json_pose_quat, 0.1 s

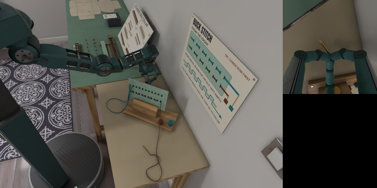R 573 -312 39, 6 -28 -96, -15 -95 27, 1, tips 0 -7 136, 10 6 136, -7 4 136. Base. Camera -194 -753 889, 56 37 -74, 59 -81 4
{"arm": {"position": [0.573, -0.312, 0.039], "rotation": [0.141, 0.987, -0.070, 0.039], "gripper": 0.001, "thumb": [0.000, -0.007, 0.136], "index": [0.010, 0.006, 0.136], "middle": [-0.007, 0.004, 0.136]}, "base": [0.000, 0.000, 0.000]}

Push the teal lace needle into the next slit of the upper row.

{"arm": {"position": [0.580, -0.331, 0.048], "rotation": [0.197, 0.978, 0.051, 0.045], "gripper": 0.000, "thumb": [0.000, 0.004, 0.127], "index": [-0.008, -0.004, 0.122], "middle": [0.009, -0.005, 0.122]}}
